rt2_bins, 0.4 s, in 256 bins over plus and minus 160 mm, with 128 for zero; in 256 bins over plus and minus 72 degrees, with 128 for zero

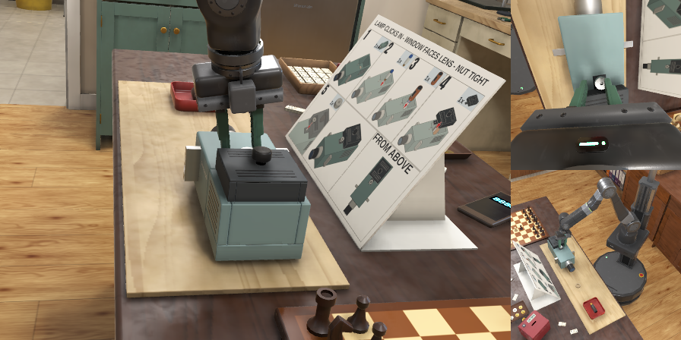R 463 -348 129, 25 6 -97, 84 -50 19, 32. Base. Camera -54 -907 443, 64 65 -42, 74 -66 12

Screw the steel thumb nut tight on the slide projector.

0 122 139 128 128 128 128 181 128 128 128
